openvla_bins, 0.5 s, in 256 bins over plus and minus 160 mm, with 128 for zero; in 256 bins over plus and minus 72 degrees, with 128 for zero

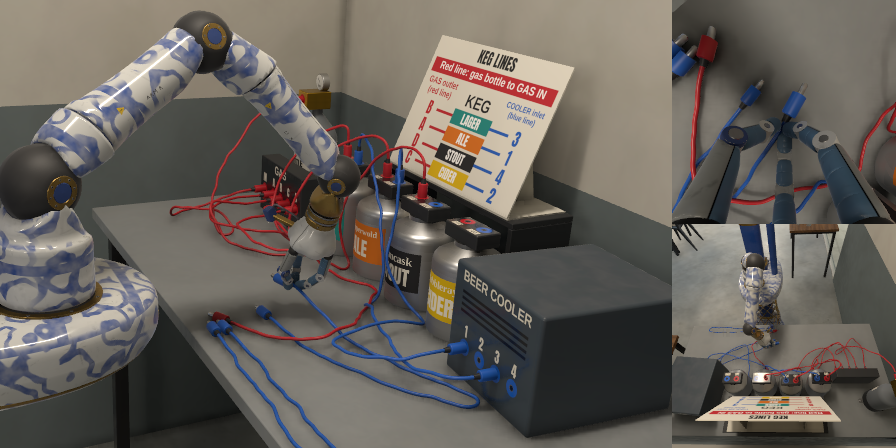R -78 107 1640, -33 75 57, 71 -20 67, 3, tips 0 -13 148, 3 5 147, -8 6 147. Base. Camera 1478, 6 -94 -33

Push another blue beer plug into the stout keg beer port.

132 112 119 128 128 128 0 128 128 128 129 128 128 128 128 128 128 128 128
